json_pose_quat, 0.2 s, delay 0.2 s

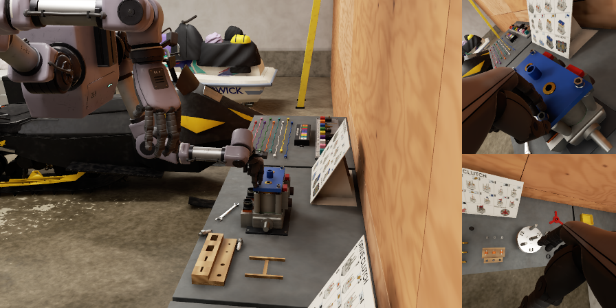R 376 -456 1452, -40 23 -89, 71 -54 -46, 96, tips 15 -12 123, 26 105 124, 5 106 125, -16 106 122, -40 102 103. L 484 392 990, 1 -1 -100, -21 -98 1, 16, tips 15 -31 125, 22 -62 125, 5 -62 125, -11 -40 66, -27 -38 59. Base. Camera 692 -1421 1753, -16 93 -33, 99 16 -2
{"right": {"position": [0.376, -0.456, 1.452], "rotation": [0.198, -0.867, -0.438, 0.129], "gripper": 0.096, "thumb": [0.015, -0.012, 0.123], "index": [0.026, 0.105, 0.124], "middle": [0.005, 0.106, 0.125], "ring": [-0.016, 0.106, 0.122], "little": [-0.040, 0.102, 0.103]}, "left": {"position": [0.484, 0.392, 0.990], "rotation": [0.004, 0.994, -0.107, 0.004], "gripper": 0.016, "thumb": [0.015, -0.031, 0.125], "index": [0.022, -0.062, 0.125], "middle": [0.005, -0.062, 0.125], "ring": [-0.011, -0.040, 0.066], "little": [-0.027, -0.038, 0.059]}, "base": [0.000, 0.000, 0.000]}

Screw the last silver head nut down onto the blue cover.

{"right": {"position": [0.377, -0.456, 1.452], "rotation": [0.199, -0.867, -0.438, 0.129]}, "left": {"position": [0.484, 0.393, 0.990], "rotation": [0.002, 0.938, 0.346, 0.000], "gripper": 0.014, "thumb": [0.015, -0.033, 0.125], "index": [0.022, -0.060, 0.125], "middle": [0.005, -0.061, 0.126]}}
